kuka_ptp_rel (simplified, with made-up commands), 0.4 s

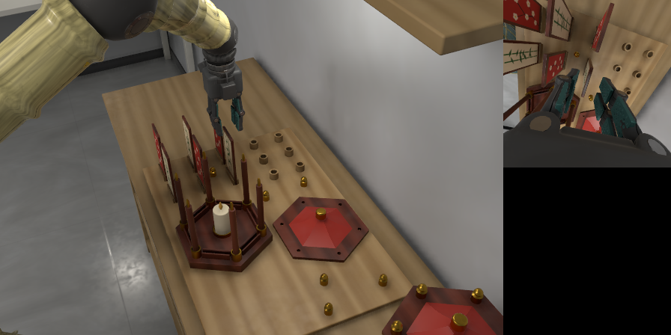R joints 123 10 36 86 -45 -54 -31, 826 -25 191, 0 -1 -100, 97 -25 0, 38. Torso joints 641. Base. Camera 274 -974 974, 41 64 -65, 81 -58 -5

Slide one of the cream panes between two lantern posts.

PTP_REL {A1 -2.72, A2 -0.57, A3 -0.78, A4 -0.11, A5 -1.66, A6 2.62, A7 1.04}
GRIP(21.5)
